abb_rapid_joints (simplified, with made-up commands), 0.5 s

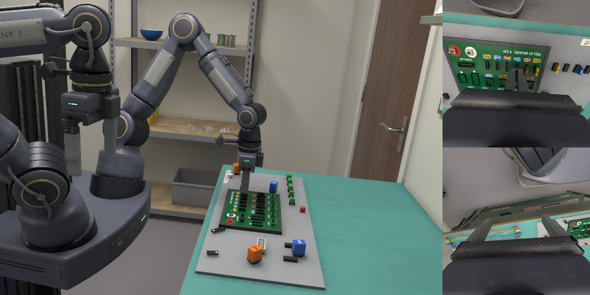R joints -35 -26 -11 115 -23 99 24, 219 -261 282, 0 0 -100, 0 100 0, 110. L joints -5 26 -5 109 -24 48 23, 431 227 57, 0 0 -100, -10 99 0, 4. Torso joints 500. Base. Camera 570 -862 526, -19 93 -30, 97 22 7
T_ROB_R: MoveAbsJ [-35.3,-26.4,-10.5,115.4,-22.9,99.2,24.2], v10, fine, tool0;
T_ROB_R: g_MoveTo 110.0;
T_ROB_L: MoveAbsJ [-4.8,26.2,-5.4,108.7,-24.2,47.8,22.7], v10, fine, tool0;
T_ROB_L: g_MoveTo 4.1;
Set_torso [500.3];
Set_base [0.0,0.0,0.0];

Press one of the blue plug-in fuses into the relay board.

T_ROB_L: MoveAbsJ [-4.4,27.0,-5.7,109.2,-24.5,46.4,22.7], v10, fine, tool0;
T_ROB_L: g_MoveTo 0.1;
Set_base [-0.1,0.0,0.0];
